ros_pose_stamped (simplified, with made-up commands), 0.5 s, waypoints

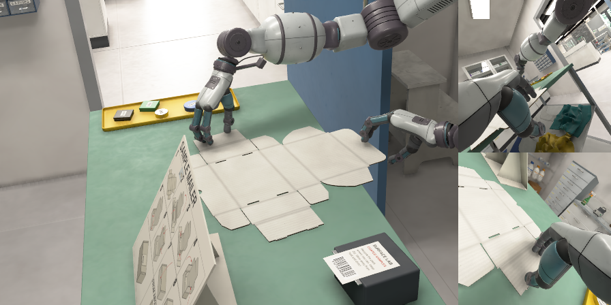R 809 -412 883, 1 1 -100, 86 50 1, 55, tips 22 20 153, 30 96 154, 6 97 154. L 421 -194 859, 42 -48 -77, -51 58 -64, 68, tips 22 -14 153, 30 -102 155, 6 -103 154. Base. Camera 1103 1048 1675, -19 -85 -50, -96 27 -9
right_pose: {position: {x: 0.8088, y: -0.4118, z: 0.8831}, orientation: {x: 0.498, y: 0.867, z: 0.004, w: 0.003}}
right_gripper: {position: 0.0555}
right_thumb: {thumb_x: 0.0217, thumb_y: 0.0203, thumb_z: 0.1529}
right_index: {index_x: 0.0298, index_y: 0.0958, index_z: 0.1544}
right_middle: {middle_x: 0.0059, middle_y: 0.0965, middle_z: 0.1544}
left_pose: {position: {x: 0.4205, y: -0.1940, z: 0.8592}, orientation: {x: -0.334, y: 0.880, z: -0.316, w: 0.117}}
left_gripper: {position: 0.0681}
left_thumb: {thumb_x: 0.0215, thumb_y: -0.0140, thumb_z: 0.1531}
left_index: {index_x: 0.0297, index_y: -0.1024, index_z: 0.1547}
left_middle: {middle_x: 0.0060, middle_y: -0.1025, middle_z: 0.1544}
base: {forward: 0.0000, left: 0.0000, turn_left: 0.000}

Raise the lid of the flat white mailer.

right_pose: {position: {x: 0.8090, y: -0.4113, z: 0.8695}, orientation: {x: 0.497, y: 0.868, z: 0.014, w: 0.008}}
right_gripper: {position: 0.0568}
right_thumb: {thumb_x: 0.0214, thumb_y: 0.0200, thumb_z: 0.1536}
right_index: {index_x: 0.0298, index_y: 0.0957, index_z: 0.1542}
right_middle: {middle_x: 0.0059, middle_y: 0.0966, middle_z: 0.1545}
left_pose: {position: {x: 0.4788, y: -0.1883, z: 0.8586}, orientation: {x: -0.332, y: 0.875, z: -0.331, w: 0.124}}
left_gripper: {position: 0.0680}
left_thumb: {thumb_x: 0.0217, thumb_y: -0.0131, thumb_z: 0.1532}
left_index: {index_x: 0.0298, index_y: -0.1017, index_z: 0.1549}
left_middle: {middle_x: 0.0060, middle_y: -0.1020, middle_z: 0.1545}
base: {forward: 0.0000, left: -0.0001, turn_left: 0.000}
